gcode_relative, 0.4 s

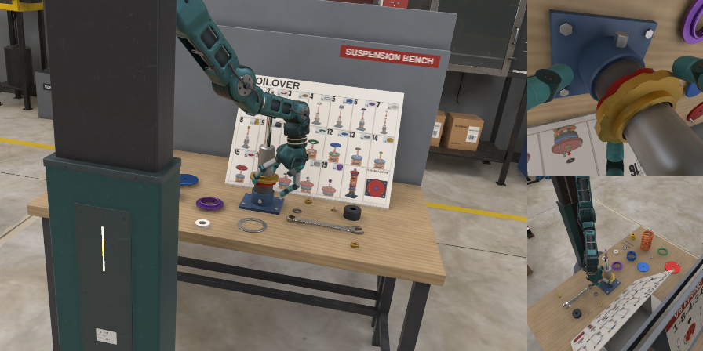R 475 -226 88, 16 48 -87, 27 82 50, 99, tips 0 -50 153, 55 31 152, -53 31 153. Base. Camera -967 -430 692, 92 15 -37, 19 -98 9

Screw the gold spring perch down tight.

G91 G1 X-8.4 Y4.7 Z-0.9 A-0.1 B0.0 C-21.0 S68.1
M100 (thumb) 0.0 11.5 -1.9
M100 (index) -18.4 -11.2 -1.1
M100 (middle) 18.6 -10.7 -1.0
